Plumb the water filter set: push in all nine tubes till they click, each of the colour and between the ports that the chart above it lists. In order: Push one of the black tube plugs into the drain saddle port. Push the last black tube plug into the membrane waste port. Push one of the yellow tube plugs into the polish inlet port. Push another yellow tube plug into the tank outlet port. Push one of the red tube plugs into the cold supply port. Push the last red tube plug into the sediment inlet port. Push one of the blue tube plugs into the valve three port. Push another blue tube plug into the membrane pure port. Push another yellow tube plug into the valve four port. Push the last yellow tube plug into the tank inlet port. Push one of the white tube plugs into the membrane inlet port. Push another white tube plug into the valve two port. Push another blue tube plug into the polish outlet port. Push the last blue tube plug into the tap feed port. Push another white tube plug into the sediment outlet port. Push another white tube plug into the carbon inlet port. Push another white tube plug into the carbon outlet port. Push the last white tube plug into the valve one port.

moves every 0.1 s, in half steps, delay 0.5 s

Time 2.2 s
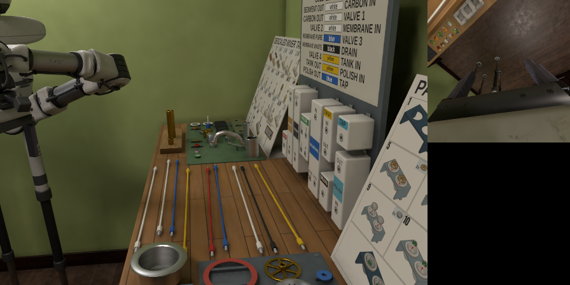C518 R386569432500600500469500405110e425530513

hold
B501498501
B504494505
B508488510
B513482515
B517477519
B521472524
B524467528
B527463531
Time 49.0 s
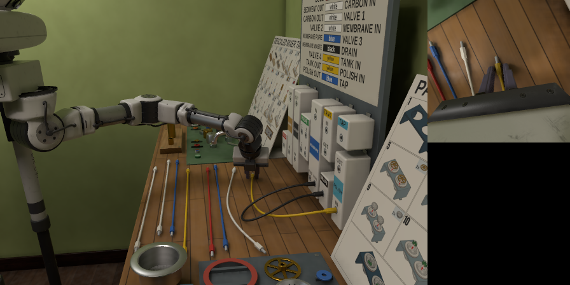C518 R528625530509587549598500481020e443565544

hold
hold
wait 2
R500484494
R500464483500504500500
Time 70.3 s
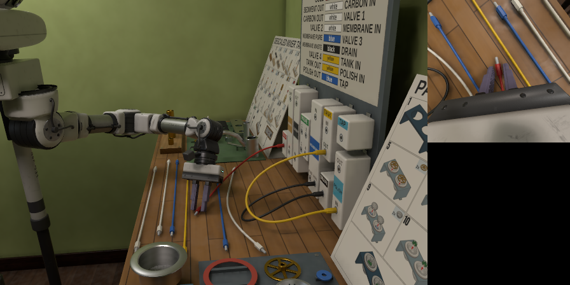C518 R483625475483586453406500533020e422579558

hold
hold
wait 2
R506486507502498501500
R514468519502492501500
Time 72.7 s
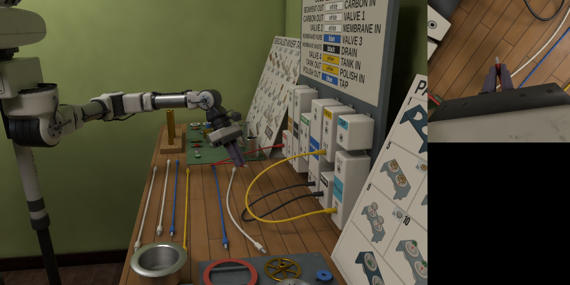C518 R519609519541587471444499417011e409565565

R582504548500462500500e571496462
R570506530500482500500e557502465
R545502516
R524504505
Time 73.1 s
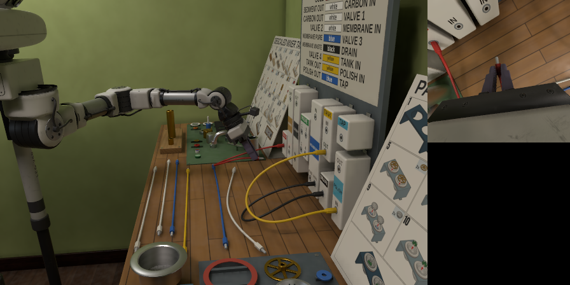C518 R533608532549587491483499402011e416560563

hold
hold
hold
hold
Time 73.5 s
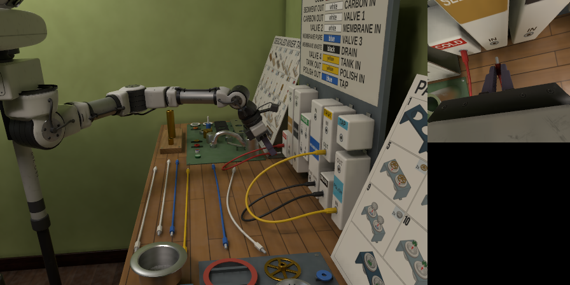C518 R549609541550587502506499400011e429558556

hold
R508498497
R513494494
R516494493
R516496498
R519498501
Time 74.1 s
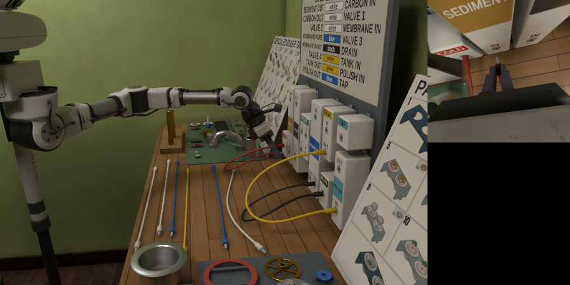C518 R551609541550587502506499400011e432559554

R521500502
R515500500
hold
R503502499501500498500
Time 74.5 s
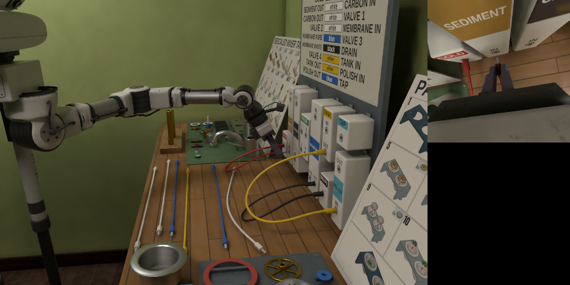C518 R553609540550587502506499400011e434559553

hold
hold
R510502502
R519500501
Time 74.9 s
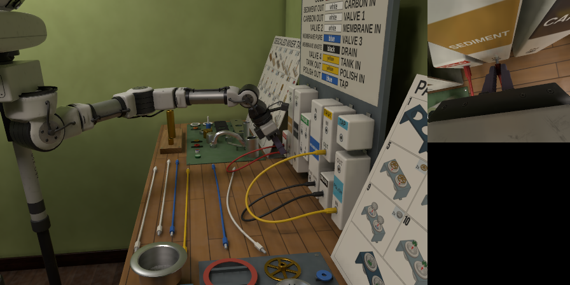C518 R556608541549587502506499400011e437559550

R523500503
R523502501
R521502502
hold
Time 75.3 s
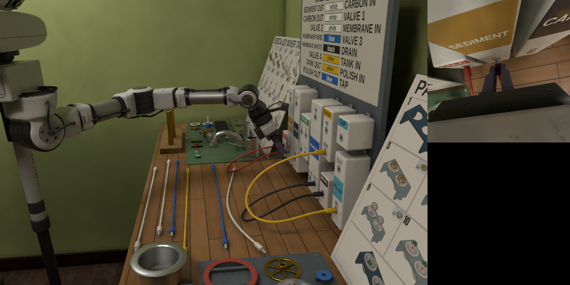C518 R556608541550587503506500400011e437559550

hold
R504502502
R496502500
hold
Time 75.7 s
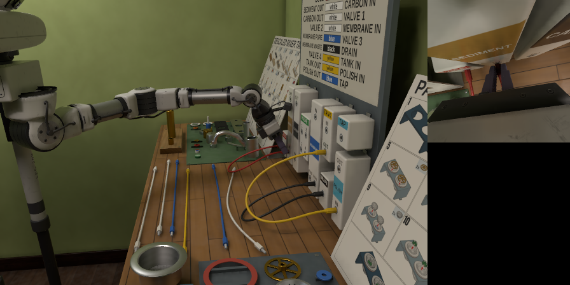C518 R559608541549587502506499400011e440560548

hold
hold
R500500500500500500500
hold
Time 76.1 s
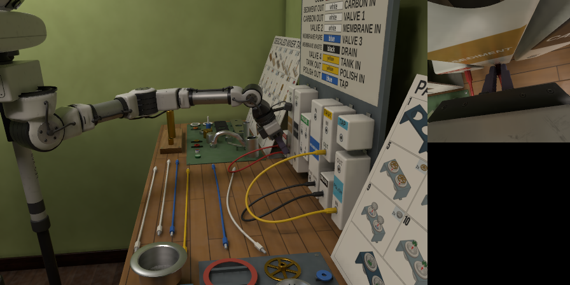C518 R559608541549587502506499400011e440560548

hold
hold
R498500499500500500510
R498500499500500500509
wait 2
R493494501
R474484500
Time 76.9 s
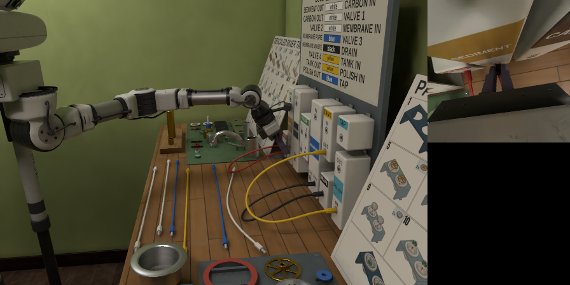C518 R559608541550586503506500400011e439560549

R450472501499494502500
R425468504499482502500
R413474508500468500500e433464542
R413484512502452501500e437458533
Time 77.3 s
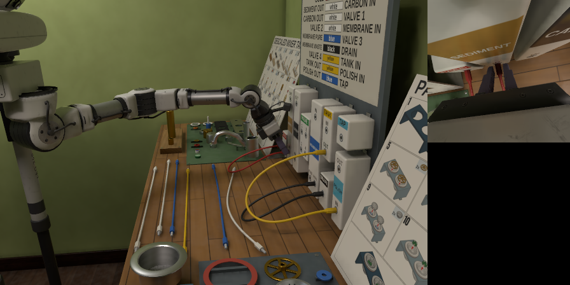C518 R558608541550586503506500400020e438560549

R419494514499442502500e455462521
R424502517499436502500e469470511
R428504518499436502500
R432506518499436502500
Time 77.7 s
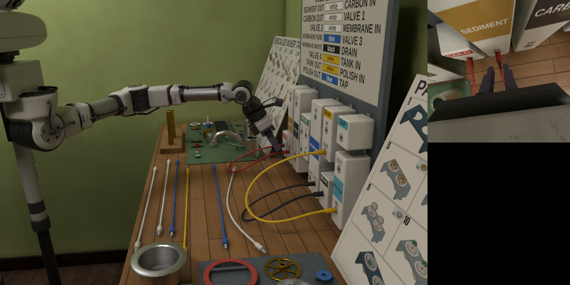C518 R549604541550587505511500401020e431557555

R434502519500434500500
R434502519500434500500e499482497
R434502519499434502500e499482497
R432502520499434502500e501490498
